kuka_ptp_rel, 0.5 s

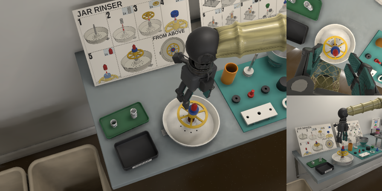R joints 139 19 54 94 -44 -77 59, 708 7 205, -1 -1 -100, -8 -100 1, 64. Torso joints 430. Camera 416 369 975, 43 -27 -86, -57 -82 -3

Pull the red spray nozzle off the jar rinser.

PTP_REL {A1 -0.35, A2 -0.37, A3 -0.24, A4 -0.54, A5 -0.27, A6 0.30, A7 -0.23}
GRIP(36.3)
